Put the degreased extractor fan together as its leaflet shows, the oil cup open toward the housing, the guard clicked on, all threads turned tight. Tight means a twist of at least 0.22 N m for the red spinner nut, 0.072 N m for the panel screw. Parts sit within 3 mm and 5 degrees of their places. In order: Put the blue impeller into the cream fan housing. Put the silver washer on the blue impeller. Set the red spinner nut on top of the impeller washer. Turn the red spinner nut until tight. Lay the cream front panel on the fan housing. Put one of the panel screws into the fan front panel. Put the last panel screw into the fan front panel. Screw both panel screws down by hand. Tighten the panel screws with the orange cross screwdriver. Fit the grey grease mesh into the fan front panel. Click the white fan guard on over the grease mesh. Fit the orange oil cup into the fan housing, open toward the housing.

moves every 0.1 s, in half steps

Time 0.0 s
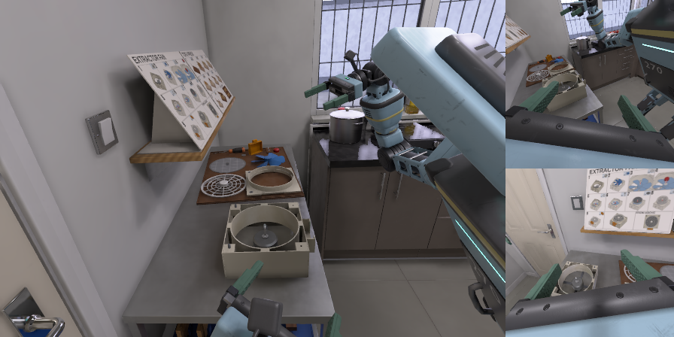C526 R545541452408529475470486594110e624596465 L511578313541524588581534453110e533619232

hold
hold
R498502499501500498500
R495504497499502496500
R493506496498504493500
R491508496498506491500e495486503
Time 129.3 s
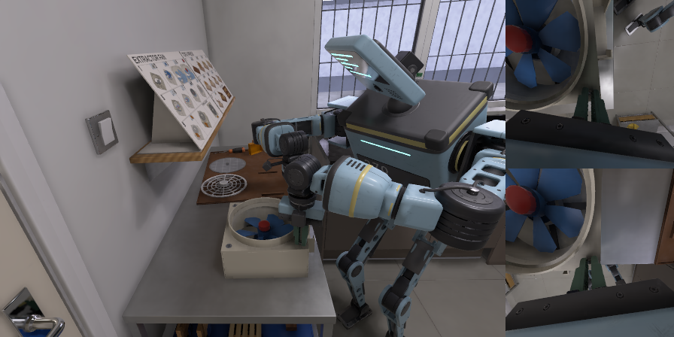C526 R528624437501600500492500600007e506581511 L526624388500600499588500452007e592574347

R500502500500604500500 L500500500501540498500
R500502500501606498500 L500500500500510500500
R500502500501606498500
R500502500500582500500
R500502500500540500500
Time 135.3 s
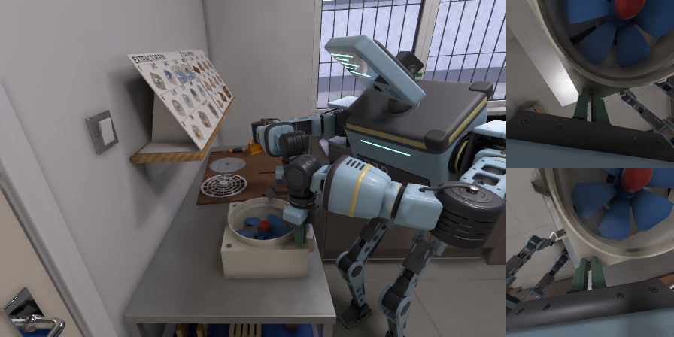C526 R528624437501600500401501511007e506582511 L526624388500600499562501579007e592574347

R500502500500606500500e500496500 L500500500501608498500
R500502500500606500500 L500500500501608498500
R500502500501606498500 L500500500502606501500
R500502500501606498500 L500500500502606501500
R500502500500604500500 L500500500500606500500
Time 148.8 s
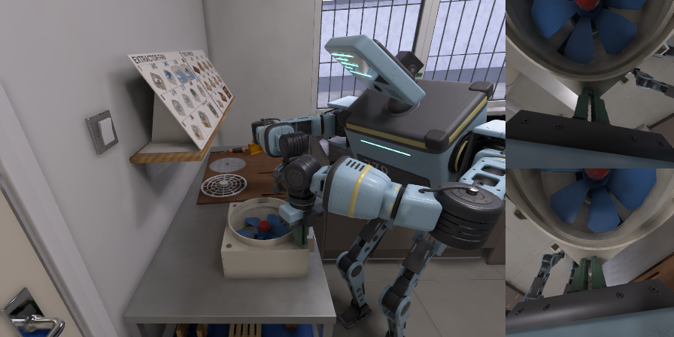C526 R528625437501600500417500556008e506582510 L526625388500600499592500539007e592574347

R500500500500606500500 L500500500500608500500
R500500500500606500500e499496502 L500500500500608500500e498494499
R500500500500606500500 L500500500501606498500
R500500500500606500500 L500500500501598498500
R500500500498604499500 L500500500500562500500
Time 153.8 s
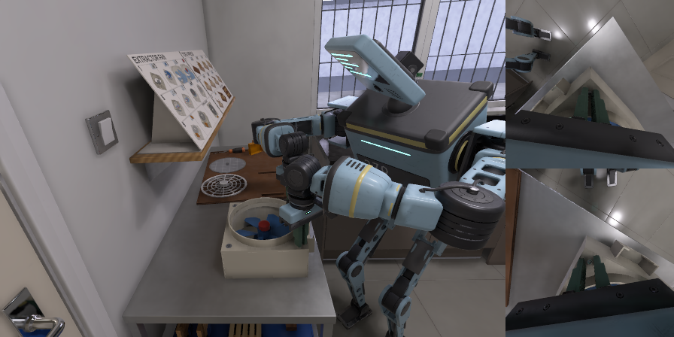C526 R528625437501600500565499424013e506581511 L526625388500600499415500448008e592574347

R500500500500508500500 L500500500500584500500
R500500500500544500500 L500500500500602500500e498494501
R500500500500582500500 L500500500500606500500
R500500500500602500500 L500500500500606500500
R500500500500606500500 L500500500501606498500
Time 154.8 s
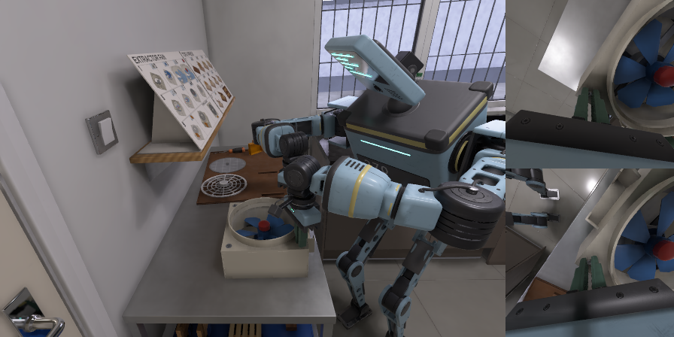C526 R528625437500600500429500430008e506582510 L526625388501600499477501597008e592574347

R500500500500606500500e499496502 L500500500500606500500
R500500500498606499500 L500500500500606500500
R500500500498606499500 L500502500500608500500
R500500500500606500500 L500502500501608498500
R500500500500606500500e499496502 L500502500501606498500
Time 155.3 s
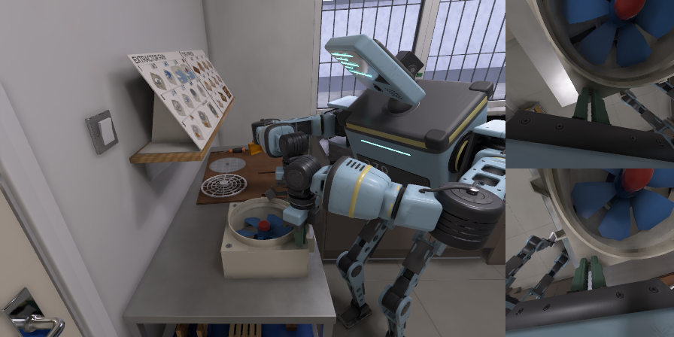C526 R528625437501600500401501511008e506582511 L526625388500600499562501578008e592574347

R500500500500606500500 L500502500501606498500
R500500500500604500500 L500502500500608500500
R500500500500604500500 L500502500502608501500
R500500500500606500500 L500502500502608501500
R500500500501606498500e499496502 L500502500501608498500
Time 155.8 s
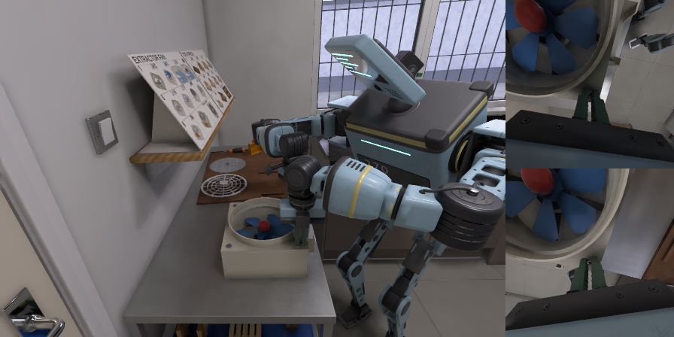C526 R528625437501600500454500589008e506582510 L526625388500600499600500491007e592575347

R500500500500606500500 L500502500500600500500
R500500500500608500500 L500502500500564500500
R500502500500608500500
R498502501500606500500
R499502502500598500500e499496502
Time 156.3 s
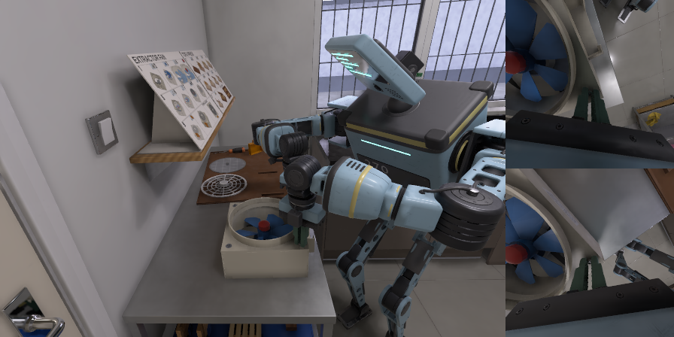C526 R528625437501600500549500587008e506582511 L526625388500600499578499438008e592575347

R500502500500564500500 Le498494501
hold
hold
hold
R500502500500500500510 L500502500500500500511
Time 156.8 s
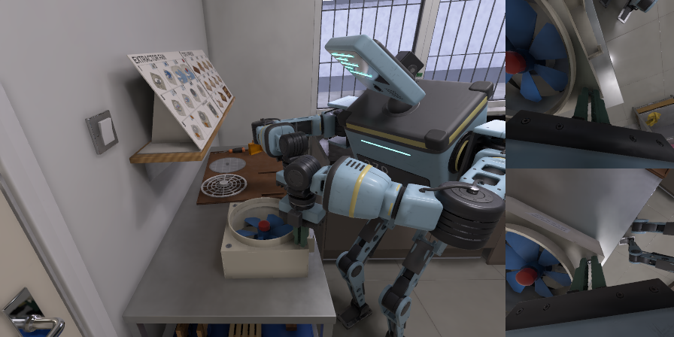C526 R528625437500600500578500563007e506581511 L526625388500600499578499438008e592574347

hold
hold
hold
R501484502 L500484500
R501454502 L500458500
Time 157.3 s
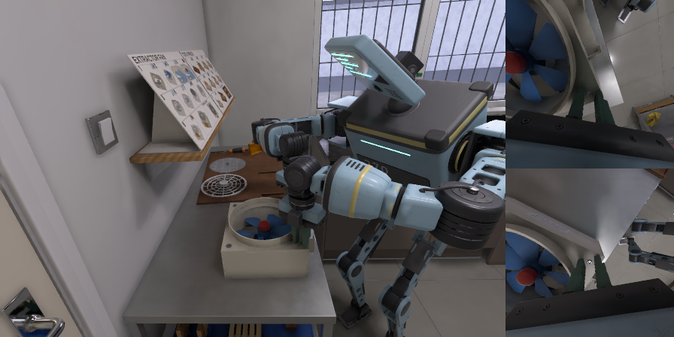C526 R528624437501600500578499563017e506581511 L526624388500600499578499438019e592574347

R492444521502496501500e499446520 L506442493503492497500
R480460555505492503500e501454550 L517446482510476494500
R470484583507488506500e506480580 L527458470517458492500
R466502599507486506500 L535472460524444488500
R462510604509484506500 L539478454528436489500
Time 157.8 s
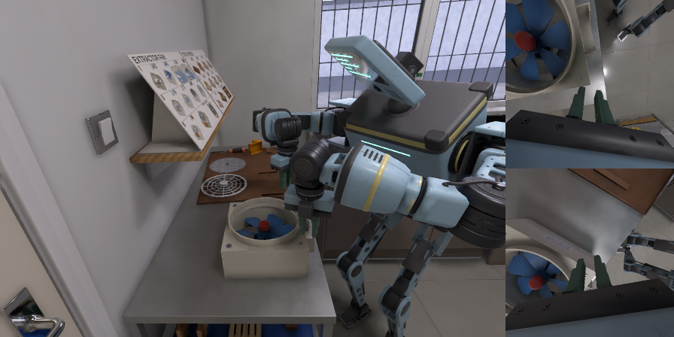C526 R522616453497600504572500569017e508573526 L532611382505599512593500462019e598570341

R462514604508484508500 L537482454529436491500
R462514604508484508500 L535482453530436497500
R462512606508484508500 L535482451531434500500
R462512606508486508500 L534482451530434504500e597514447
R462512604508486510500 L530480450529436508500
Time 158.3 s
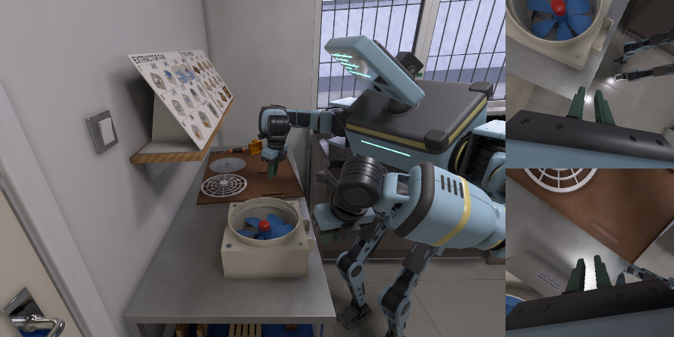C526 R512619482488599509561500579017e518576553 L541606369491592539597500523019e619575327

R461510603508484510500 L530480448528436511500
R461508603508484510500 L529480446527436515500
R462508604508484510500 L527478443526436517500
R462508604508484510500 L527478443524436521500
R461508603506486510500 L528478441519436523500
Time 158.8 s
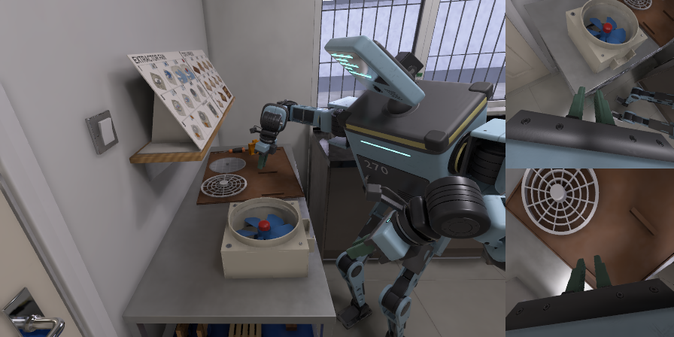C526 R502622507478597512550500587017e539575576 L548601355456578544571500571019e650579319

R461506603506486510500 L528478439516436525500
R461506603506484510500 L523482452513450520500
R461506603505484512500e581498540 L510492476506476510500
R461506603505484512500e578498533
R461506601505484512500e570494525
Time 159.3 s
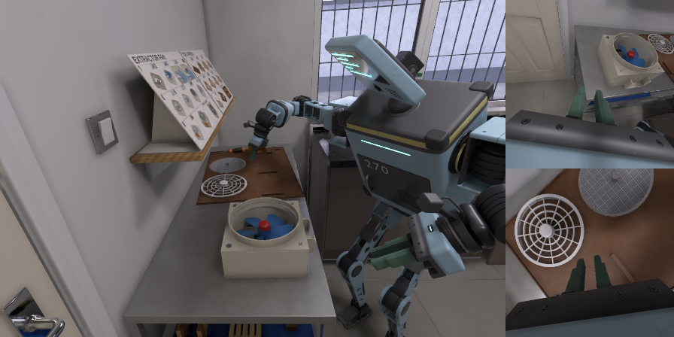C526 R490623538466593513536500593017e561574588 L553597344429565527536500593019e668578320

R462508604506484510521e561492518
R461508601503486511500e554496514 L502500501
R461510601503486511500e548500513
R461510601503484511500e537502508
R461512601503484511500e530502506
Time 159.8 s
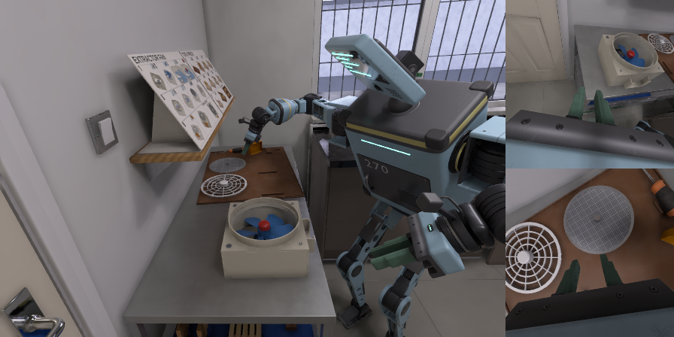C526 R480626566455589510522500598038e575573592 L553597344429565528536500593019e668578320

R463514600503484511500e522506504
R462514600501484513500e514504502
R462518600501484513500e502510501 Le500496500
R464518598501486513500e490514499
R462518598501486513500e482518497
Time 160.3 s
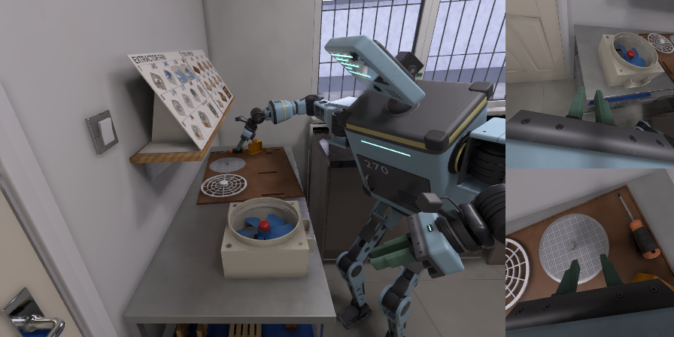C526 R470630591446584504509501600038e577575592 L553597344429565528537500593019e668578320

R462522598501484511500e470530494
R461520595501484511500
R465520588501486511500
R471518573500488508500
R473514563500488508500
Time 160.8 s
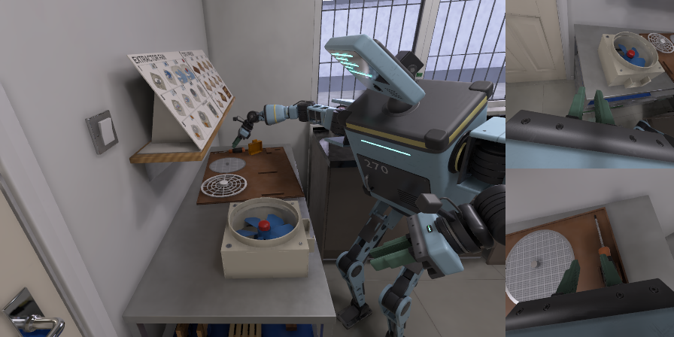C526 R460636618437578496495501600038e565582590 L553597344429565528537500593019e668578320

R479510548500490506500
R490502524501496504500
hold
R500500500
hold
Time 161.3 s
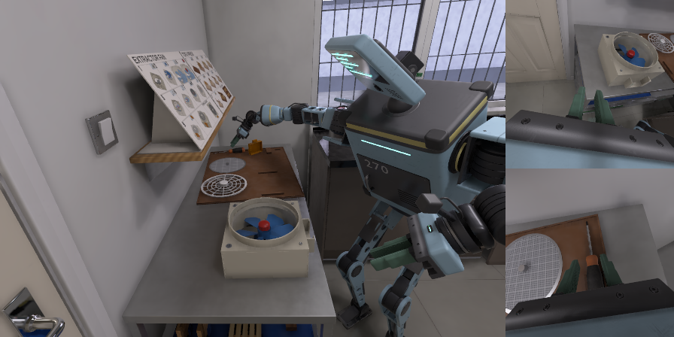C526 R457637625435576494491500600038e557583587 L553597344429565528537500593019e668578320

hold
hold
R500514500500502500500
R498530501500506500500
R496536501500506500500
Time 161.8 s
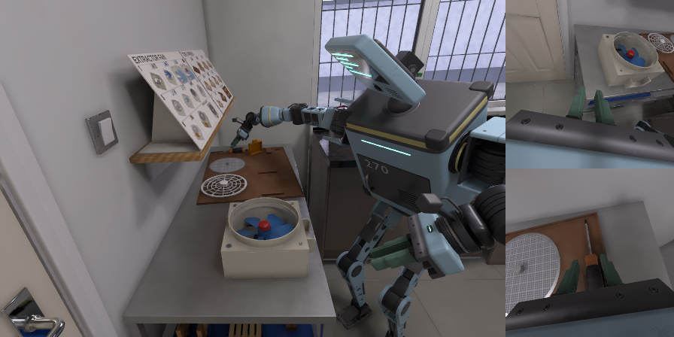C526 R457640625435576495493500600038e557584586 L553597344429565528537500593019e668578320

R498534501500506500500
R500526500
R500514500 L500500500
R498506499
hold
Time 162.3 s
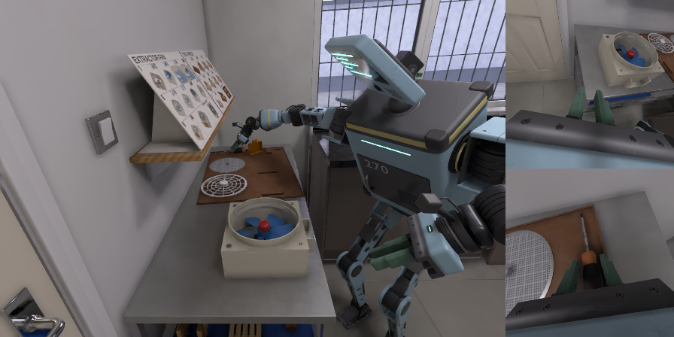C526 R457646625435576497495500600038e555585585 L553597344429565528537500593019e668578320

hold
R502500501500500500461
hold
R500500500
hold
hold
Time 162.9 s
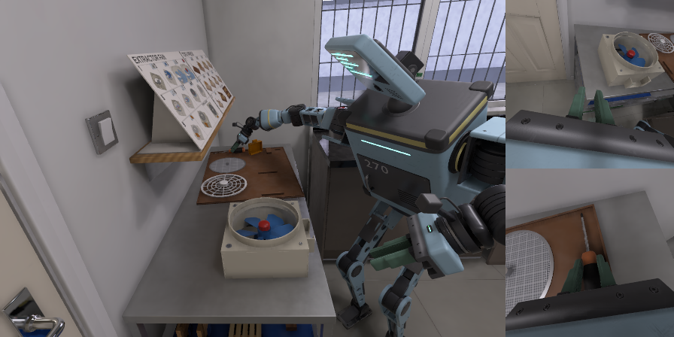C526 R457646625435576497495500600026e555585586 L553597344429565528537500593019e668578320

hold
R500472500e509498506
R506444502501500498500e522492512
R526430511500502494500
R550428521499504487500
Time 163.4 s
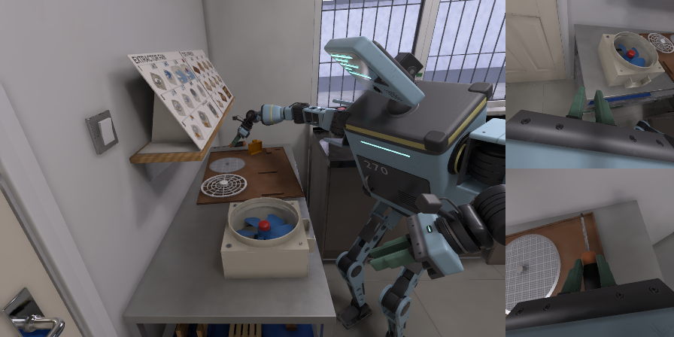C526 R459636626437577497496500600026e559583588 L553597344429565528537500593019e668578320

R569428528500504484500
R580430527501504482500
R586434512501504482500e557480519
R587438492499504479500
R582448464499504479500
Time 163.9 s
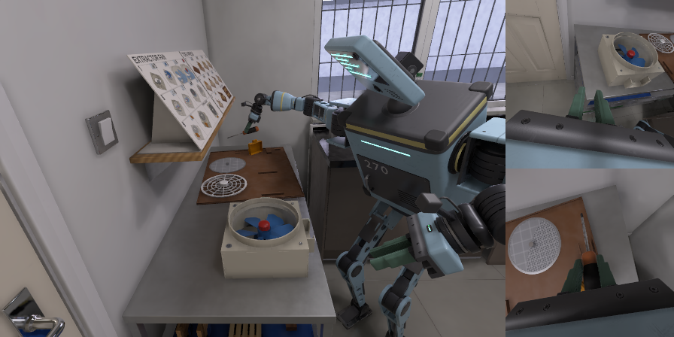C526 R480618630451587500500500600026e575576592 L553597344429565528537500593019e668578320

R574458437499502479500
R565468416499502479500e559472505
R558478406497504479500e549476501
R553484402497504479500e540474498
R549486399497504479500e530476497
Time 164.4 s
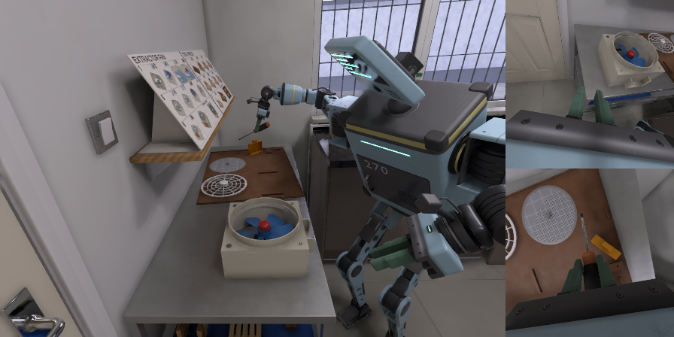C526 R499609606471596503504499600026e590568593 L553597344429565528537500593019e668578320

R546490394495504478500e521480497
R542492393495502478500e507482498
R540494393495502478500e501482498
R540494393495504480500e490484497
R539496390495504480500e484486498
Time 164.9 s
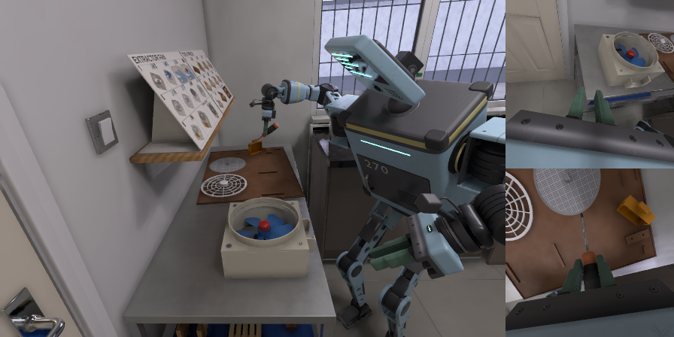C526 R511606579489599502508499600026e593562592 L553597344429565528537500593019e668578320

R537496390495504478500e471490499
R535496389495504478500
R536496387495504478500
R536496387495504478500
R533494389495502478500e433508495
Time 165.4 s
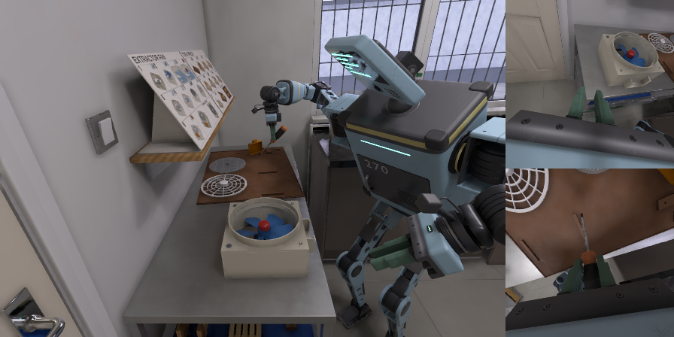C526 R519605552506600501512499599026e582559591 L553597344429565528537500593019e668578320

R531494388493502478500e423516492
R529494388493504478500e413518485
R530492386495504478500e402526479
R528492385495504478500e391536467
R525490389495504478500e387548458
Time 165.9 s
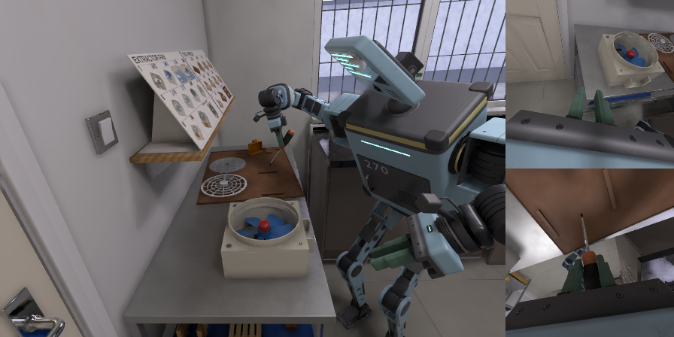C526 R528603520527596497516499599026e558565586 L553597344429565528536500593019e668578320

R523490388493504478500
R519490387495504478500
R517488389495504480500
R512486390495506480500e404552407
R509486389495506480500e418540404
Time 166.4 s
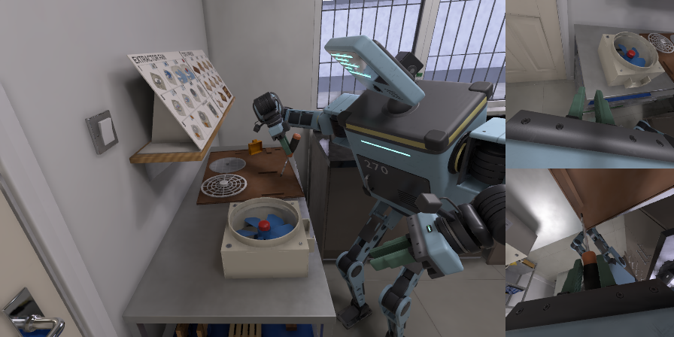C526 R533599490545589492520499598026e528581566 L553597344429565528536500593019e668578320

R502484389495504480500
R498484390495504480500
R492482390495504480500e451506404
R487482391495506480500e460498407
R485480393495506480500e468502409
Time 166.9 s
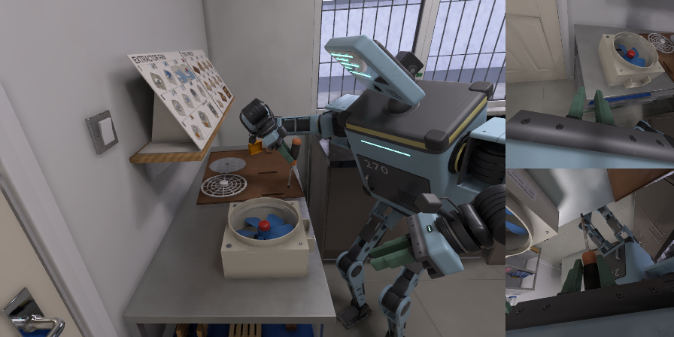C526 R531594460560579487523499597026e512585538 L553597344429565528536500593019e668578320

R483480392493504480500e473504404
R481480392493504480500
R483482400494506482500
R489488439496504491500
R495496480
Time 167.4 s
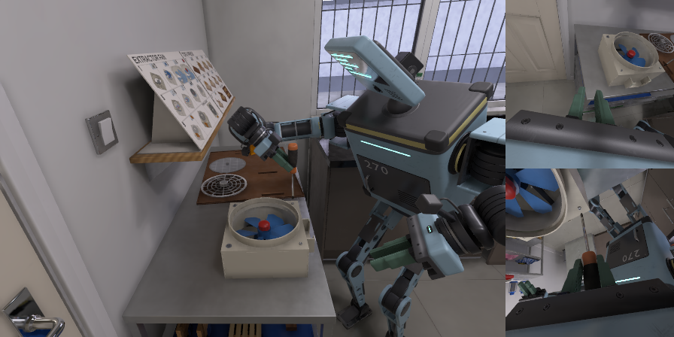C526 R527590437570569482526499597026e507586515 L553597344429565528537500593019e668578320

hold
hold
R500500500
hold
R500502500
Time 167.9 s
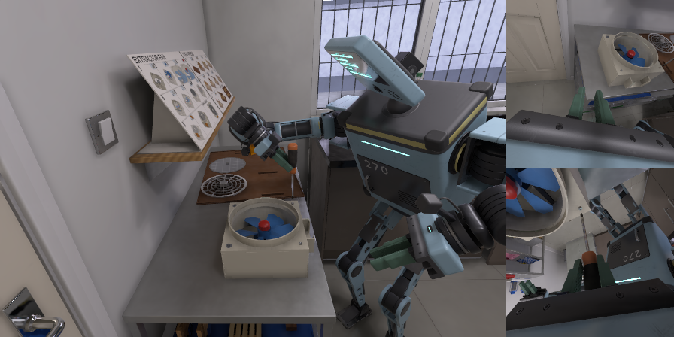C526 R527590437570569482526499596026e507586515 L553597344429565528537500593019e668578320

R498506501
R498510499499500498500
R498512499
R500512500
R500510500
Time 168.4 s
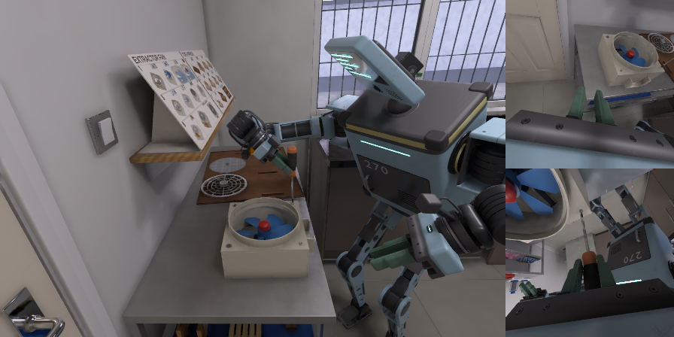C526 R527593437571568481526500597026e507588516 L553597344429565528537500593019e668578320

R500510500
R500512500
R500510500
hold
R501510498500504500500
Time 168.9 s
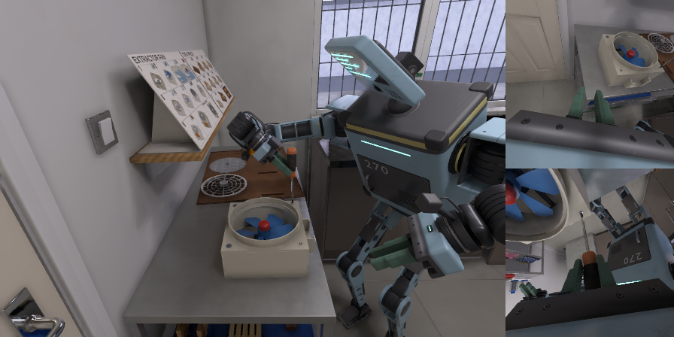C526 R527594438571568481526500596026e507588516 L553597344429565528537500593019e668578320

R501510498502512501500
R501510498501520502500
R502510501499522502500
R500510500499526502500
R500510500501530502500
